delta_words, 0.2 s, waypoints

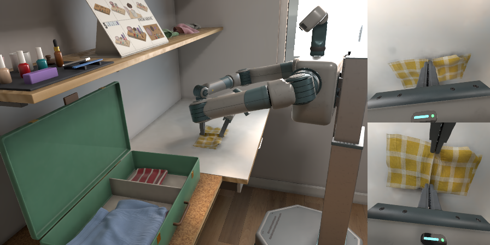R 68 714 1569, 0 100 0, -35 0 -94, 3. L 177 711 1527, -35 93 13, -36 0 -93, 2. Base. Camera 738, -2 38 93, 100 7 0

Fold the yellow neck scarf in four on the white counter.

R right 3 up 72 near 2 tipaway 0 close 1 L right 3 up 68 near 2 tipaway 0 close 2 B500500500
